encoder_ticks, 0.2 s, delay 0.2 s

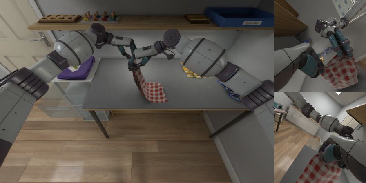R joints 80 38 -61 95 105 -58 -42, 698 7 1086, 2 32 -95, 7 95 32, 0, tips 25 77 143, 30 89 154, 4 57 153. L joints 86 31 -63 67 125 -66 -68, 818 25 1097, -1 -47 -88, -2 88 -47, 0, tips 23 -41 154, 29 -61 154, 10 -59 154. Torso joints 522. Base. Head 0 49. Camera 162 -1 1493, 66 0 -75, 0 -100 0
2964,2483,1349,3134,3245,1383,1565,0,25,77,143,30,89,154,4,57,153,3025,2398,1334,2815,3474,1299,1280,0,23,-41,154,29,-61,154,10,-59,154,522,0,0,2048,2048,2603

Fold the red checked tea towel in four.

2966,2433,1305,3115,3178,1398,1604,0,26,87,137,30,76,151,7,49,148,3010,2419,1320,2789,3478,1275,1232,0,26,-82,135,28,-36,141,7,-47,148,522,0,0,2048,2046,2603
